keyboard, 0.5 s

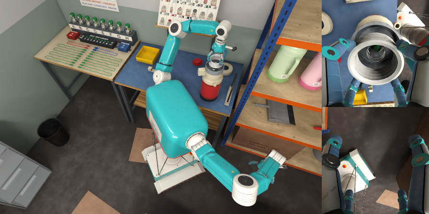R 500 1190 333, 1 100 -2, -76 0 -65, 126, tips 0 -72 124, 72 0 123, 0 73 123, -73 0 123. L 297 887 963, -1 100 -1, 28 0 -96, 83, tips 0 50 123, 49 0 123, 0 -47 123, -48 0 123. Base. Camera 2019, -5 82 56, 100 6 0

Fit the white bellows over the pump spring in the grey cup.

L> f12 x15
